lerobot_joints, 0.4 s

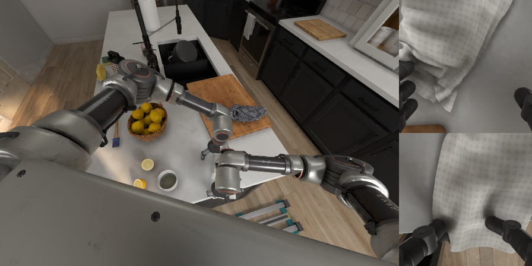R joints 53 19 -99 113 -135 87 -22, 290 -34 20, 8 0 -100, 50 -87 5, 41, tips 0 -30 145, 23 101 130, 0 29 147, -23 98 133. L joints 79 11 -117 85 -99 63 -163, 448 25 41, -2 3 -100, -48 88 4, 106, tips 0 63 145, 23 -61 147, 0 -61 147, -23 -61 147. Torso joints 918. Base. Head 15 56. Camera 118 18 722, 54 14 -83, 26 -97 0
{"right_j1.pos": 52.9, "right_j2.pos": 18.9, "right_j3.pos": -98.6, "right_j4.pos": 112.8, "right_j5.pos": -135.2, "right_j6.pos": 87.0, "right_j7.pos": -21.7, "right_grip.pos": 33, "right_thumb_x.pos": 0.0, "right_thumb_y.pos": -30.1, "right_thumb_z.pos": 145.0, "right_index_x.pos": 23.0, "right_index_y.pos": 101.3, "right_index_z.pos": 130.5, "right_middle_x.pos": 0.0, "right_middle_y.pos": 28.6, "right_middle_z.pos": 146.7, "right_ring_x.pos": -23.0, "right_ring_y.pos": 98.2, "right_ring_z.pos": 133.0, "left_j1.pos": 79.1, "left_j2.pos": 11.2, "left_j3.pos": -116.6, "left_j4.pos": 85.4, "left_j5.pos": -99.0, "left_j6.pos": 63.0, "left_j7.pos": -162.6, "left_grip.pos": 84, "left_thumb_x.pos": 0.0, "left_thumb_y.pos": 62.8, "left_thumb_z.pos": 145.3, "left_index_x.pos": 23.0, "left_index_y.pos": -61.1, "left_index_z.pos": 146.7, "left_middle_x.pos": 0.0, "left_middle_y.pos": -61.4, "left_middle_z.pos": 146.7, "left_ring_x.pos": -23.0, "left_ring_y.pos": -60.6, "left_ring_z.pos": 146.7, "t1.pos": 918.4, "forward.pos": 0.0, "left.pos": 0.0, "turn_left.pos": 0.0, "pan.pos": 14.9, "tilt.pos": 56.1}

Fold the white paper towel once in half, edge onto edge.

{"right_j1.pos": 52.9, "right_j2.pos": 18.8, "right_j3.pos": -98.7, "right_j4.pos": 112.6, "right_j5.pos": -135.3, "right_j6.pos": 87.1, "right_j7.pos": -21.7, "right_grip.pos": 33, "right_thumb_x.pos": 0.0, "right_thumb_y.pos": -31.1, "right_thumb_z.pos": 145.0, "right_index_x.pos": 23.0, "right_index_y.pos": 103.0, "right_index_z.pos": 129.4, "right_middle_x.pos": 0.0, "right_middle_y.pos": 28.9, "right_middle_z.pos": 146.7, "right_ring_x.pos": -23.0, "right_ring_y.pos": 102.7, "right_ring_z.pos": 128.7, "left_j1.pos": 77.2, "left_j2.pos": 10.3, "left_j3.pos": -117.2, "left_j4.pos": 83.4, "left_j5.pos": -100.3, "left_j6.pos": 61.6, "left_j7.pos": -163.0, "left_grip.pos": 84, "left_thumb_x.pos": 0.0, "left_thumb_y.pos": 63.2, "left_thumb_z.pos": 145.4, "left_index_x.pos": 23.0, "left_index_y.pos": -60.8, "left_index_z.pos": 146.9, "left_middle_x.pos": 0.0, "left_middle_y.pos": -60.8, "left_middle_z.pos": 146.7, "left_ring_x.pos": -23.0, "left_ring_y.pos": -60.9, "left_ring_z.pos": 146.6, "t1.pos": 918.3, "forward.pos": 0.0, "left.pos": 0.0, "turn_left.pos": 0.0, "pan.pos": 15.0, "tilt.pos": 56.1}
